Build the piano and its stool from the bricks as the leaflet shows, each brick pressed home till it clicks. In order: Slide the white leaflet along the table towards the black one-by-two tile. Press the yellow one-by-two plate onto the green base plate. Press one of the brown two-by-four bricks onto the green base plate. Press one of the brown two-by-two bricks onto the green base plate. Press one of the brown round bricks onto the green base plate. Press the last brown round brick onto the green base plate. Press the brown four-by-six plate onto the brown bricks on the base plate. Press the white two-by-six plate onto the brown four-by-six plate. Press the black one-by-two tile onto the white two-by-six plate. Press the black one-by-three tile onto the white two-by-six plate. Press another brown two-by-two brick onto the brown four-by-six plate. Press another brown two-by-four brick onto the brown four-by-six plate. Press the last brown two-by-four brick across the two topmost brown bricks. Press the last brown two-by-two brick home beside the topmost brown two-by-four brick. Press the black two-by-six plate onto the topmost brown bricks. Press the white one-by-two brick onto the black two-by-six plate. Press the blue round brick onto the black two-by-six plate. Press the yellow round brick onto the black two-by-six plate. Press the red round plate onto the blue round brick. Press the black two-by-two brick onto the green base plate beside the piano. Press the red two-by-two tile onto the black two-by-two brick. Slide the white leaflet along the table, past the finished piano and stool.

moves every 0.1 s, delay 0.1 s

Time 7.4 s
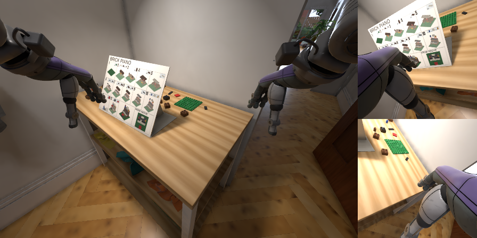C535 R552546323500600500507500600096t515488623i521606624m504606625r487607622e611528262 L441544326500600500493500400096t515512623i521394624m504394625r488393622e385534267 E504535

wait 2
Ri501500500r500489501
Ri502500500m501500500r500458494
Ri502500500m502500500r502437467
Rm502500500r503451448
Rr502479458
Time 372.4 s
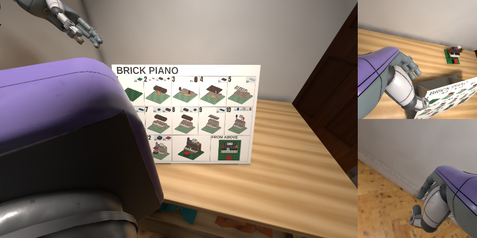C540 R631516165500600500598500482007t517531607i518563608m506544574r490540566e546486127 L439515354571557458487452413050t515486624i523421625m507421625r490460566e396527299 E560540

L500500500
hold
hold
hold
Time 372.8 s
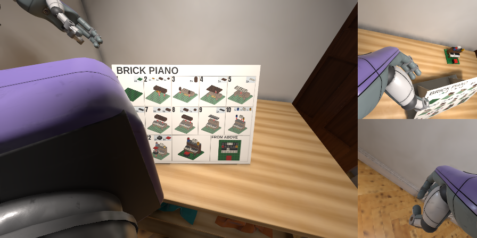C540 R631516165500600500598500482007t517531607i518563608m506544574r490540566e546486127 L439515354571557458487452413050t515486624i523421625m507421625r490460566e396527299 E560540

hold
hold
hold
hold
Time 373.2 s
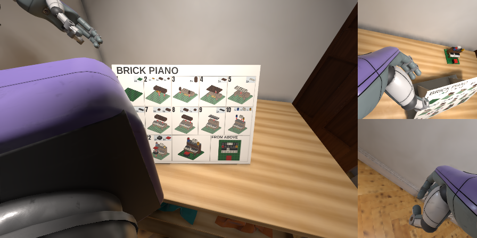C540 R631516165500600500598500482007t517531607i518563608m506544574r490540566e546486127 L439515354571557458487452413050t515486624i523421625m507421625r490460566e396527299 E560540

done
